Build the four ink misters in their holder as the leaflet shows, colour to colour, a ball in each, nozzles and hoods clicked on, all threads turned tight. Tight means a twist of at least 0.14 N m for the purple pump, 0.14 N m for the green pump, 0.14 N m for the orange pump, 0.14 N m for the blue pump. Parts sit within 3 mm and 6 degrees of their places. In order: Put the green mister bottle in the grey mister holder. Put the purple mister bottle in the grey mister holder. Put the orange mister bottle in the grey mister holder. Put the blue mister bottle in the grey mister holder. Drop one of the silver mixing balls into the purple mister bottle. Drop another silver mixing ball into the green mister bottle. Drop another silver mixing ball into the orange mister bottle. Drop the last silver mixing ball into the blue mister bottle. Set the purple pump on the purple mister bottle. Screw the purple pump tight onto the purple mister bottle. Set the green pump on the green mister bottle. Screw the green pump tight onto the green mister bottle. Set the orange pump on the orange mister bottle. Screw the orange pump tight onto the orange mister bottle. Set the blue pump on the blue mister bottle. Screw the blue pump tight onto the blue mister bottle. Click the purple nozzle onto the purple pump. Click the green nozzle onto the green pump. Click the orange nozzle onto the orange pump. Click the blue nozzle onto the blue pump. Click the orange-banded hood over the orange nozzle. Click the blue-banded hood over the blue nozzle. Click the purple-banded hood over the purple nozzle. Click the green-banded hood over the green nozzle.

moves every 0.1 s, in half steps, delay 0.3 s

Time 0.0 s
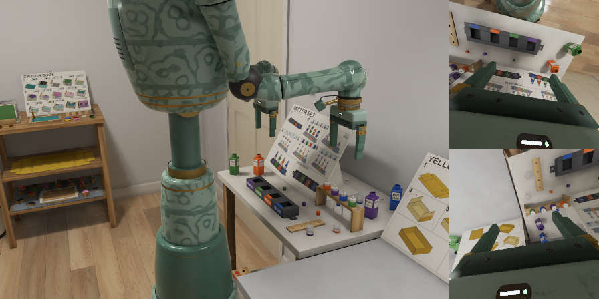C519 R583602533500600499465501594110e511548529 L535610621501600501466500594110e462551630

hold
R501500498
R504502491497496497500
R512502479491490491500
R520504465485482489500
R530506452479474484500
R539504443474468480500
R548500436467460476500e495506467
R557494431461454474500e495506458
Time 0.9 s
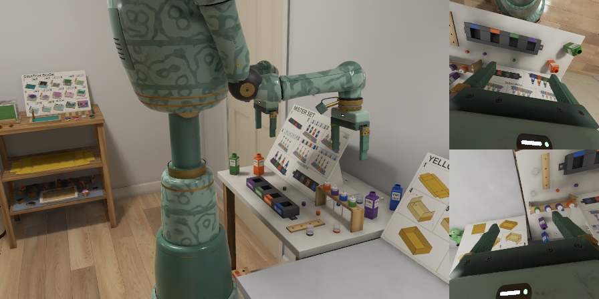C519 R587603526508599489454513588110e511548526 L535610621501600500466500594110e462551630

R566486431458446471500e493506457
R570478435454440471500
R573470443448434468500
R575462459444430469500
R571456477442426468500e487502450
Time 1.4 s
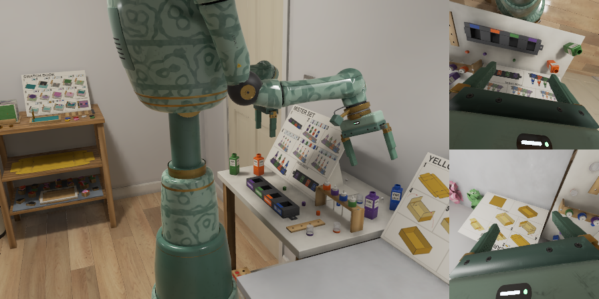C519 R603600508540585467430552549110e510550516 L535610621501600501466500594110e462551630

R562456493443424470500e484500451
R551460507443424470500e487498446
R538470517447426472500e487494440
R523482521451428476500e489492436
R507492518457432479500e489488436
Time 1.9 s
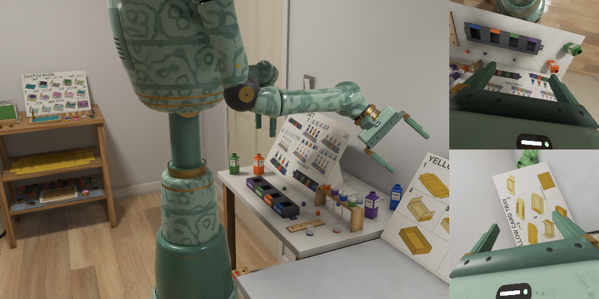C519 R619591503578555470438574475110e507550503 L535610621501600500466500594110e462551630

R494500515462434481500e491484437
R483506514468438484500
R472510514473442486500
R464514512474446489500
R461512509477450492500
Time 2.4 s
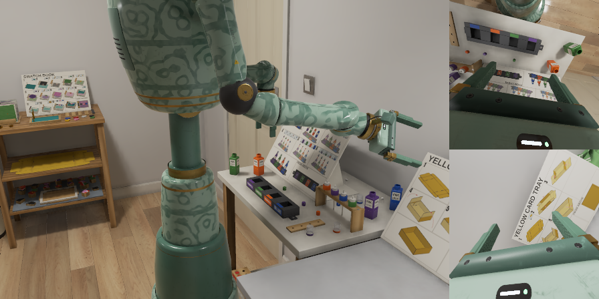C519 R622589507594533508485560421110e504546487 L535610621501600500466500594110e462551630

R461514504483456495500
R463512499486464496500e501480463
R467510496488470497500e501482468
R473506497491476496500e502486477
R480506496495484498500
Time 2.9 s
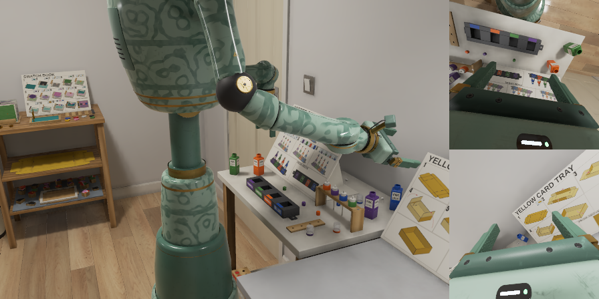C519 R612593510584532544530541414110e503541476 L535610621501600501466500594110e462551630

hold
R496500500
hold
hold
hold
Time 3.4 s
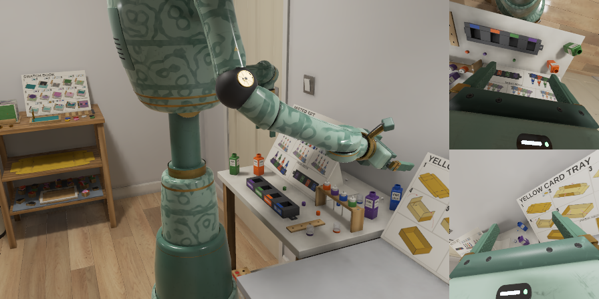C519 R608594509578533553541536417110e503539472 L535610621501600501466500594110e462551630

R503492503497496497500
R510468517490484489500
R514432537479464473500
R512400558468442459500
R499380572454424445500
R474372574440406434500
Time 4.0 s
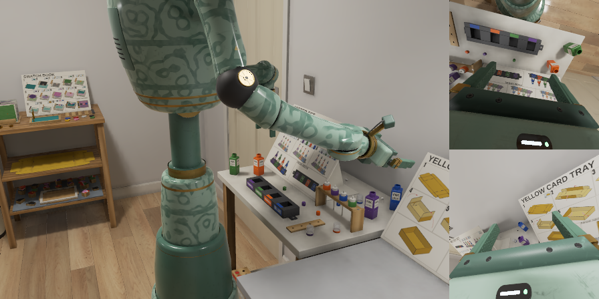C519 R609587513574530561555525421110e506537470 L535610621501600501466500594110e462551630

R444386558429392429500
R421412524419386427500
R412438481411382430500
R416460434406384436500
R429468394404392446500
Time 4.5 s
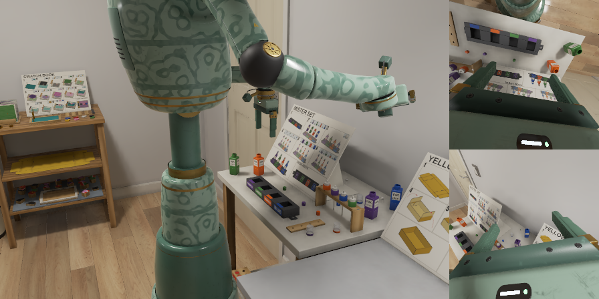C519 R600558528525545586588453499110e520518456 L535610621501600501466500594110e462551630

R447468369408404457500
R465462362415420469500
R481456371425436477500
R488458398443454486500
R492470433462472492500
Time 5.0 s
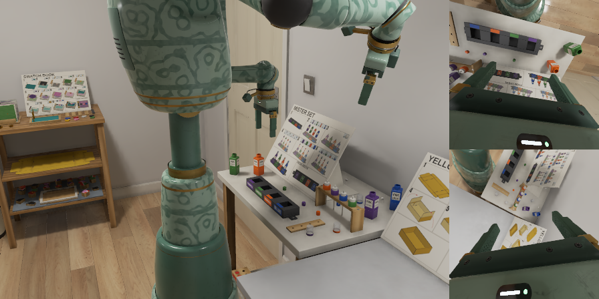C519 R584549505497593537524464590110e526488445 L535610621501600501466500594110e462551630

R497484468481488498500
R499494488493496501500
hold
hold
R499500502
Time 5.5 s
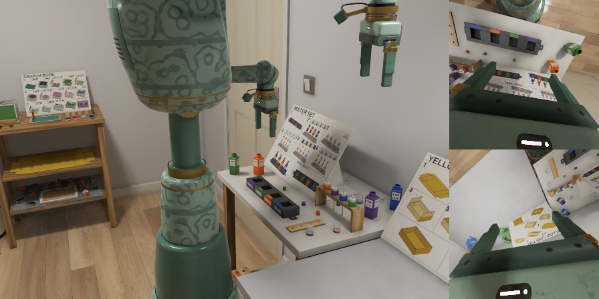C519 R582542486500600500493500600110e525480443 L535610621501600501466500594110e462551630

hold
B499500502
B495500512
B489499528
B482497545
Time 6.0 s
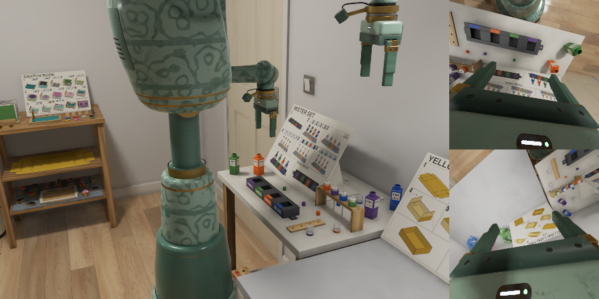C519 R582542486500600500493500600110e525480443 L534610621501600501466500594110e462551630

B478497556
B476497561
B477497558
B480497550
B485498536
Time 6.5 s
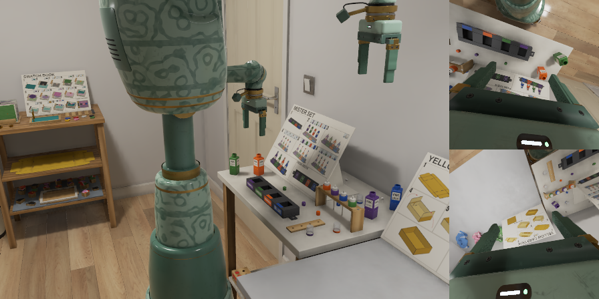C519 R585542500500600500478500598110e536480450 L519610626500600501453500588110e444551624

B493499517
hold
hold
hold
hold
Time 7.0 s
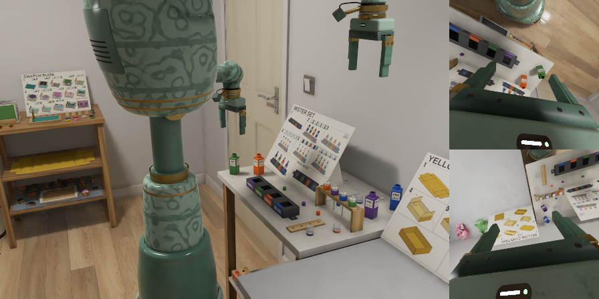C519 R587542512500600500466500594110e543480456 L504610629501600501442500581110e432551618

hold
hold
hold
hold
L502498501
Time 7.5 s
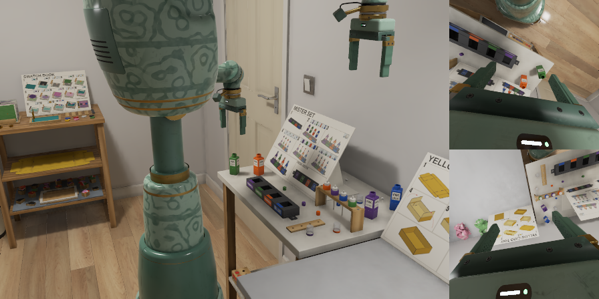C519 R587542512500600500466500594110e543480456 L504610629501600501442500581110e432551618

L509490505500500497500
L524476512501500493500e511496525
L542460522500500490500e517490545
L555442530500502487500e526484563
L566424536500502484500e531476575
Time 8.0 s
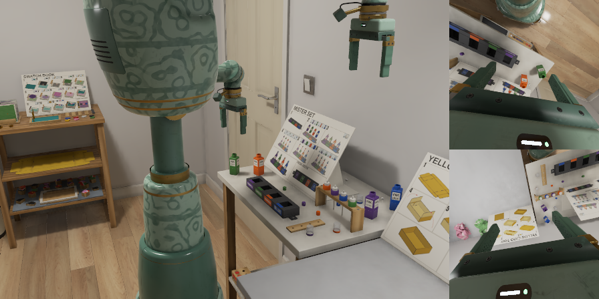C519 R587542512500600500466500594110e543480456 L507608630503600501442501581110e433551620

L569408539500504482500e535466589
L563398537498504483500e536454600
L552388538499504486500e536438607
L536382541499504492500e535422612
L518384541e529410610
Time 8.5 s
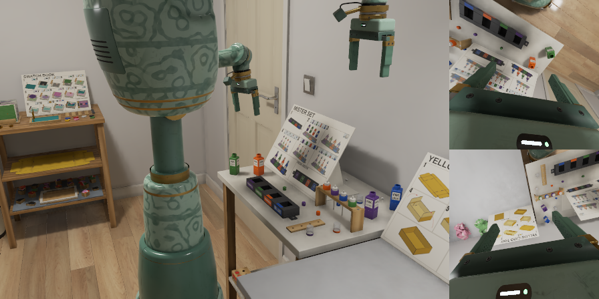C519 R587542512500600500466500594110e543480456 L522590638516599501444508583110e442543641

L501390540499498502500e518400603
L483392543498496506500e508390597
L467398543497492510500e498388587
L453406541498488514500e488390574
L445416538497484516500e480396559
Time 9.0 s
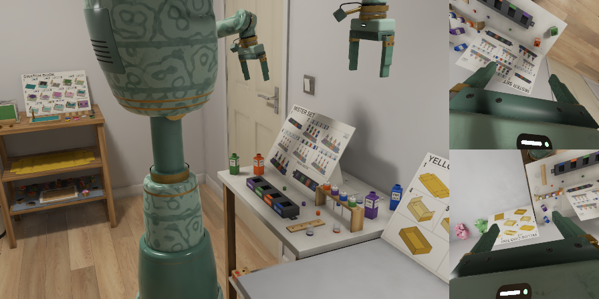C519 R587542512500600500466500594110e543480456 L527557649519598501445510583110e448519669

L442422535496482517500e473402548
L443434528496482515500e469416537
L448446522497484513500e473430527
L456456515495486512500e478446518
L467468509497490510500e487462510
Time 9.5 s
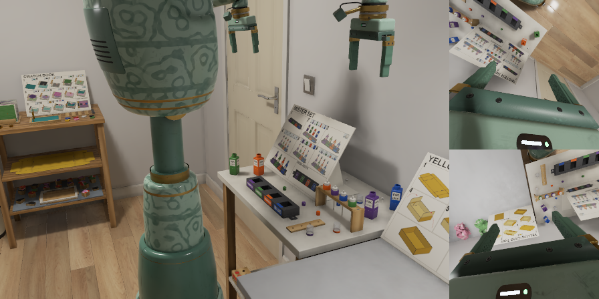C519 R587542512500600500466500594110e543480456 L513536659507600502433503574110e443493684

L481482505498494506500e491478505
L493492502
L497498500
hold
hold
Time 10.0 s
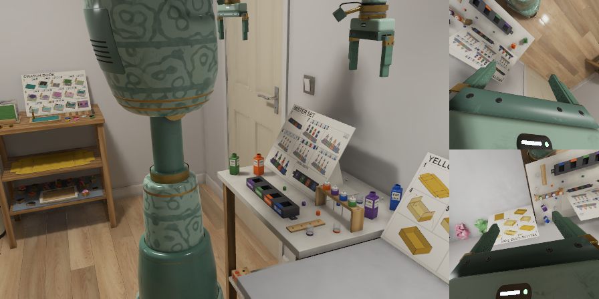C519 R587542512500600500466500594110e543480456 L506529662501600500427500569110e438484687

hold
R500502500 L500502500
R500506500e500508500 L500508500e502498501
R498514499e500514500 L500514500e500498503
R498520499e500520500 L500520500e500506503
R500526500e500526500 L500524500e499514502
R499534502e500532500 L497532500e499522502
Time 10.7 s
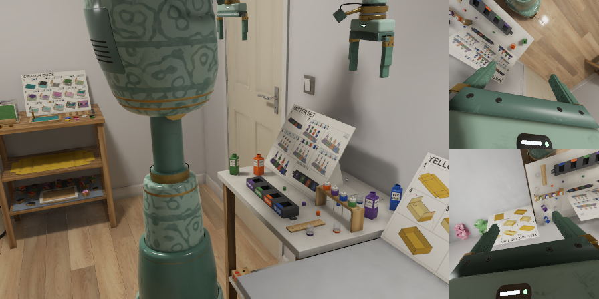C519 R587543512500600500466500594110e543482456 L506530662500600500427500569110e438484687

R499540502e500538500 L500538500e499528502
R498544499e500540500 L500546500e500534500
R498544499e500538500 L500546500e500532500
R500540500e500534500 L498540499e499530502
R500536500e502534501 L497536500e499530502
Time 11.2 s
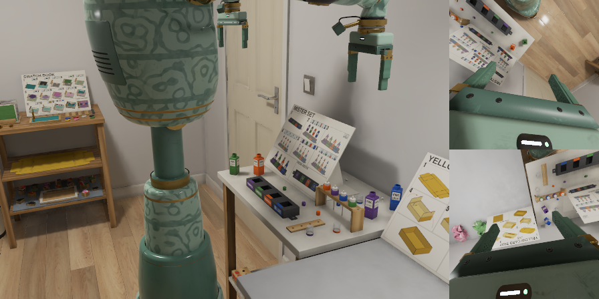C519 R587552513500600500466500594110e543491456 L506539662500600500428500569110e438490687

R500534500e500536500 L499534502e502530501
R498540499e500540500 L500540500e502536501
R498546499e500542500 L500544500e502540501
R500546500e500544500 L498546499e502540501
R500542500e502540501 L498542499e502538501
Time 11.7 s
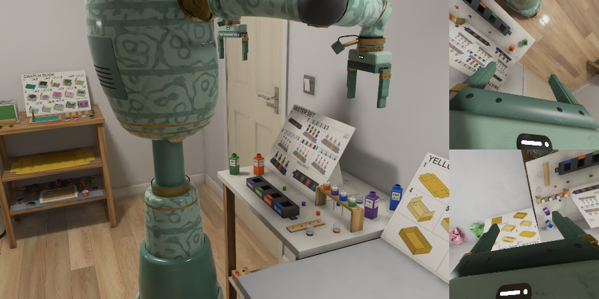C519 R587564512500600500466500594110e543500456 L506551662500600500427500569110e438499688

R500542500e500540500 L500542500e502540501
R499540502e500538500 L500540500e502538501
R497538500e500536500 L500538500e502534501
R498538499e500534500 L498538499e502534501
R498536499e502534501 L498536499e500534503
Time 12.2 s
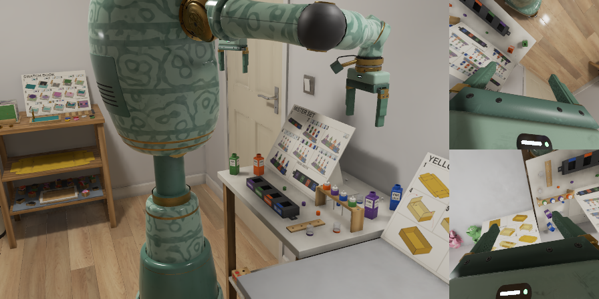C519 R587575512500600500466500594110e544512456 L506562662500600500427500569110e438510688

R500538500e502536501 L500538500e500536503
R500544500e502540501 L499544502e502540501
R500538500e502532501 L499538502e500536503
R500534500e502530501 L500534500e502532501
R500532500e502530501 L498534499e503530503
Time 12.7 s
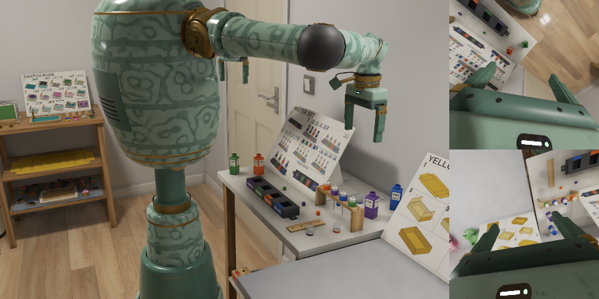C519 R587587512500600500466500594110e544521456 L506574662500600500427500569110e438519689

R498538499e502532501 L498536499e503534503
R500542500e502534501 L500542500e503540503
R498540499e502532501 L500540500e503538503
R500540500e502532501 L500542500e503538503
R498540499e502532501 L498540499e503538503
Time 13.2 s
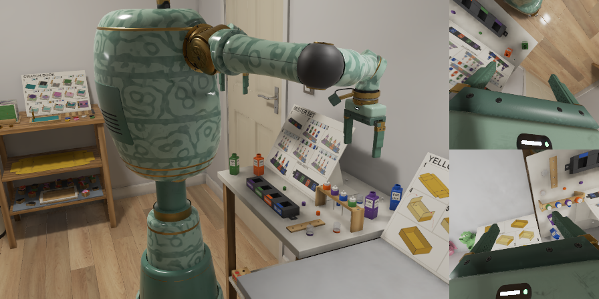C519 R587597512500600500466500594110e544530456 L506584662500600500427500569110e439529689

R500542500e503534503 L500542500e502540504
R500540500500500500500e503532503 L500540500e502538504
R498536499e503528503 L500536500e502536504
R500536500e503526503 L499536502e502536504
R499538502e503526503 L497538500e503536505
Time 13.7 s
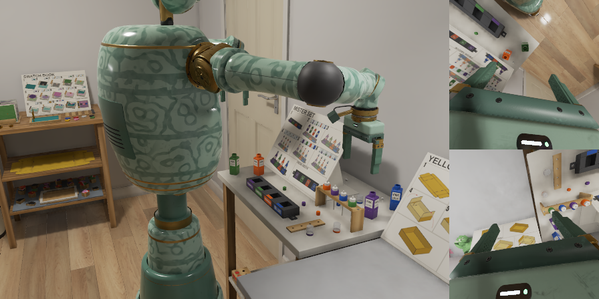C519 R587607512500600500466500594110e545538456 L506594662500600500428500569110e439539690

R497544500e503528503 L500544500e503540505
R500542500e503526503 L500544500e503540505
R500540500e503526503 L500542500e503540505
R500538500e503522503 L500536500e503536505
R498540499e505522504 L498538499e503536505
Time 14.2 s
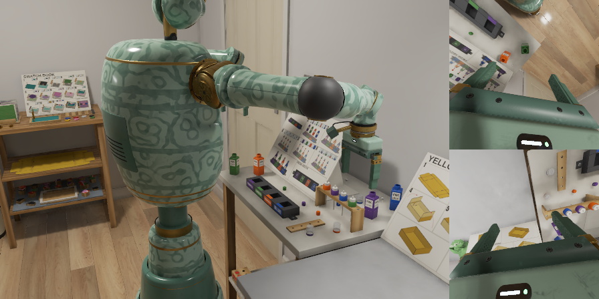C519 R587618513499600500466500594110e545546457 L506605662500600500428500569110e440549692

R498536499e503518505 L498534499e503534505
R500536500e503518505 L500538500e505536507
R500542500e505520507 L500544500e505540507
R500542500e505520507 L500542500e505538507
R500538500e504516508 L498538499e505536507
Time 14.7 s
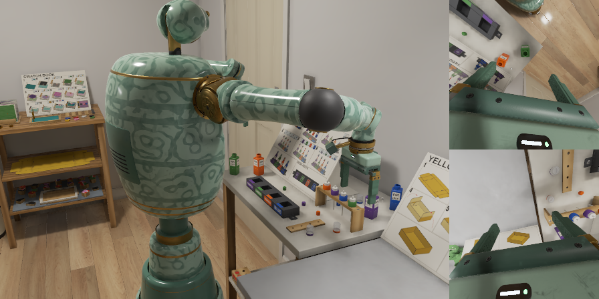C519 R587628512499600500466500594110e546551458 L506615662500600500428500569110e441559693

R498534499e504512508 L498534499e504536508
R497530500e502508510 L500528500e504532508
R500522500e501504508 L499522502e503524505
R500516500e501500506 L498516499
R498510499e500498503 L498510499
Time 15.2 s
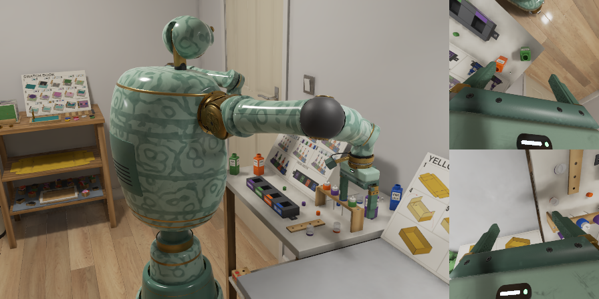C519 R587639512499600500466500594110e547555460 L506626662500600500428500569110e442568695

Re502494504 L498504499
hold
hold
R500500500
R500506500e502494507 L500506500e501494498
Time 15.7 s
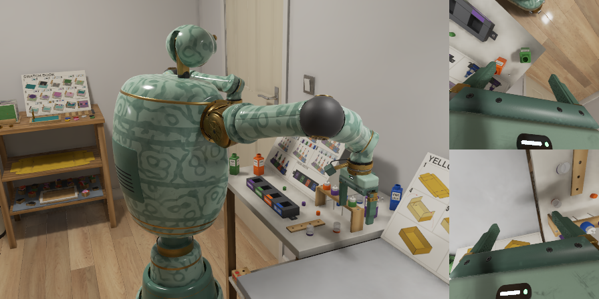C519 R587642512499600500466500594110e548554461 L506629662500600500427500569110e442571696

R500518500e507482519 L500520500e504496501
R500528500e510476532 L500530500e505506504
R500526500e509476533 L500526500e505508504
R500512500e504476527 Le501498498
Re503482515
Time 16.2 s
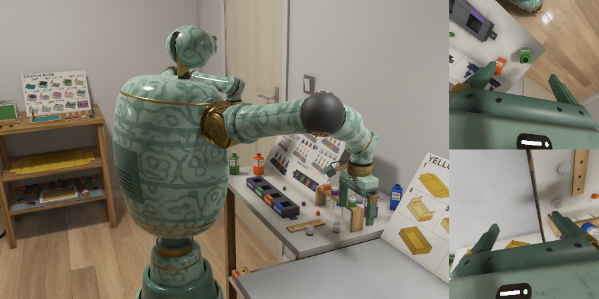C519 R587644512499600500466500594110e549551465 L506632662500600500427500569110e443571696

hold
hold
hold
L498510499500488500460
L498520499500476500460
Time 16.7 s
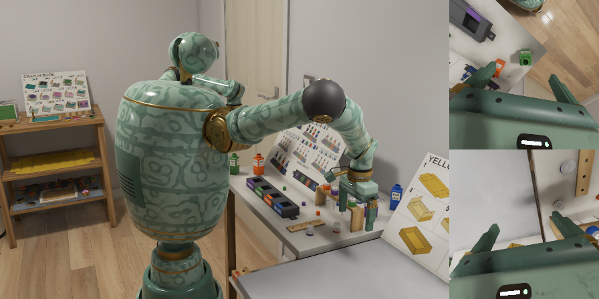C519 R587647512499600500466500594110e550548469 L506634662500600500427500569110e443570696

L497528500500470500460
L499530502500468500479
L500522500500474500500
L498514499500482500500
hold
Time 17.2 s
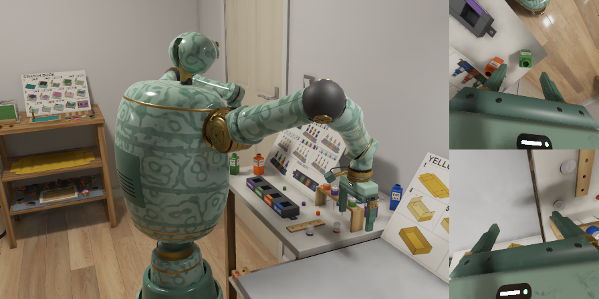C519 R587647512499600500466500594110e550548469 L506640662500600500415500552056e443572696

hold
L500500500
hold
hold
hold
L496516502500502500500
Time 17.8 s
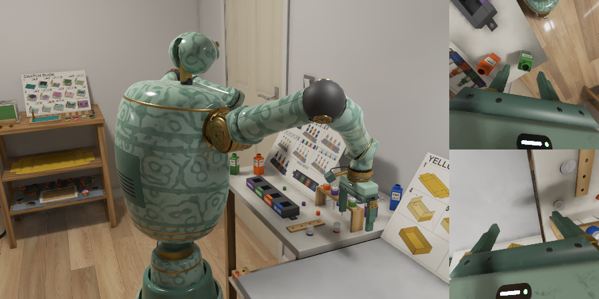C519 R587647512499600500466500594110e550548469 L506642662500600500411500546056e444573696

L493532502500504500500
L494538501
L497536500
L500534500
L500534500
L497534500
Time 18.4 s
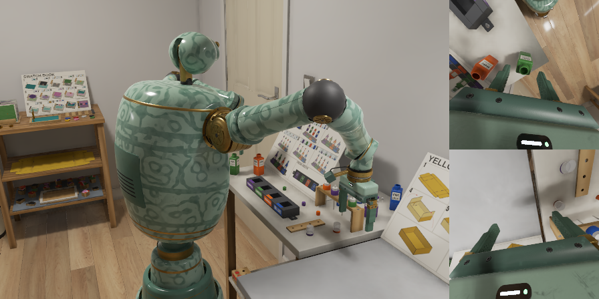C519 R587647512499600500466500594110e550548469 L505648662500600500412500547056e444577697

L497532500
L498522499
L500512500501500498500
hold
hold
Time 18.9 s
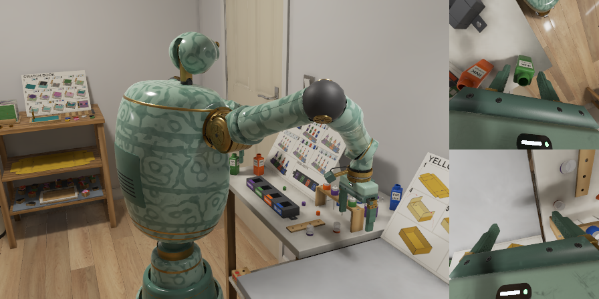C519 R587647512499600500466500594110e550548469 L505657662500600500412500547056e445582696

hold
hold
L498500499500500500460
L498500499500500500460
L500500500500500500460
L500500500500500500490
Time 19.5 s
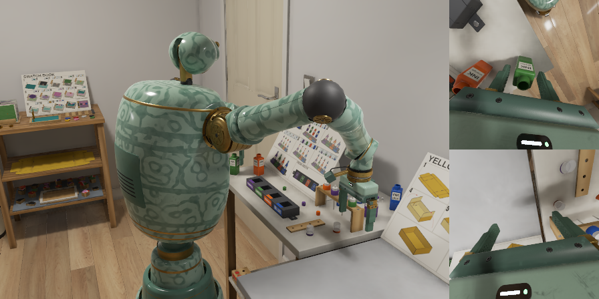C519 R587647512499600500466500594110e550548469 L505658662500600500412500547051e444582696

L500496500500500500490
L498484499500500500490
L501468496500502500500
L510454482500510500500
L519448464500518500500
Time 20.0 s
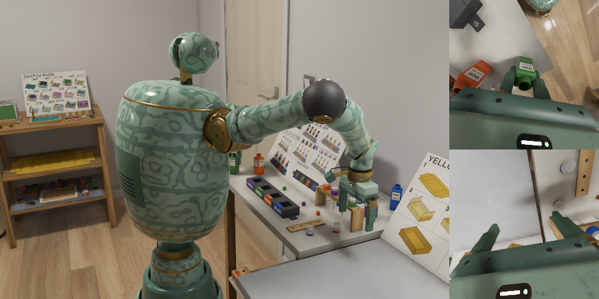C519 R587647512499600500466500594110e550548469 L505657662500600500412500547033e444581697

L534454440500526500500
L544462419499530502500
L550472409499532502500
L551480407500532500500
L551486407498532499500
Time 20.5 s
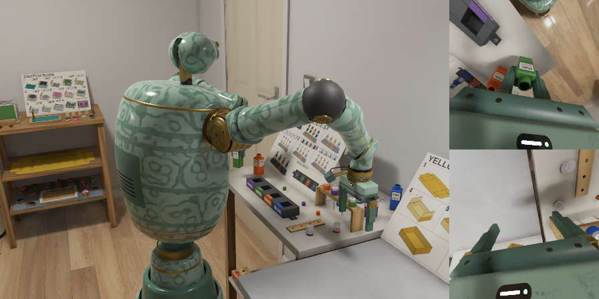C519 R587647512499600500466500594110e550548469 L511645650500600500422500562033e456575693

L549490406498532499500
L551496404498532499500
L552502406500532497500
L549508413498530499500
L541514422498528499500e559528442
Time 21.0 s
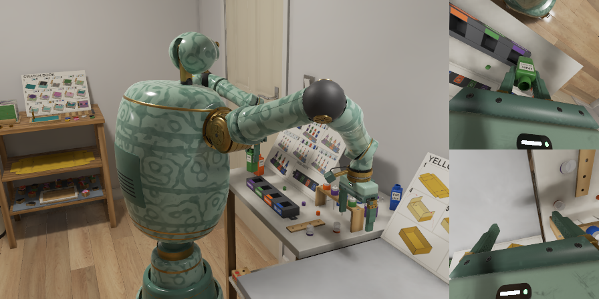C519 R587647512499600500466500594110e550548469 L526642622499600500446499584033e480572680

L529520446498522499500
L517520470500514497500
L507512488
L500504497500502500500
hold
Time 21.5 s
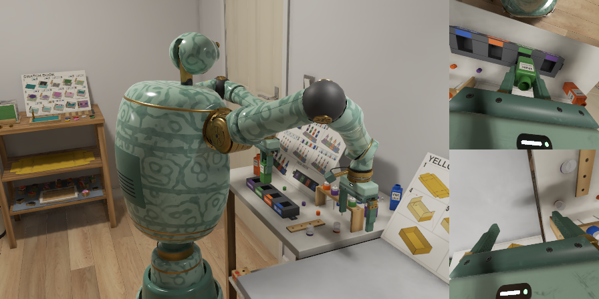C519 R587647512499600500466500594110e550548469 L534646607500600500464500593033e494578666

hold
L500500500
hold
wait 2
L496508502
L495518503500502500500
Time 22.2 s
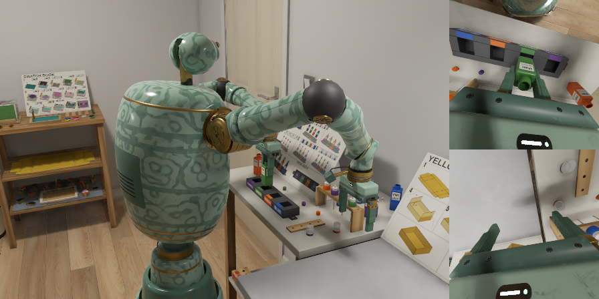C519 R587647512499600500466500594110e550548469 L534647607500600500464500593033e494579666

L496518502
L497516500
L498518499
L500522500
L500522500
